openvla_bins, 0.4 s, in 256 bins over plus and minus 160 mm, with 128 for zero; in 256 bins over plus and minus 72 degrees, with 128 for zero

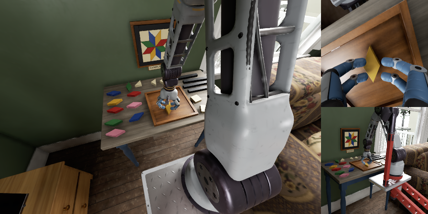R 45 -2 665, 0 64 77, -99 -11 9, 30, tips 18 -24 131, 18 22 131, -18 22 131, -18 -23 131. Camera 541, 0 -64 -76

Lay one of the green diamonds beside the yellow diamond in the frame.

63 133 103 128 149 153 110 128 122 130 128 136 131 128 136 131 128 120 131
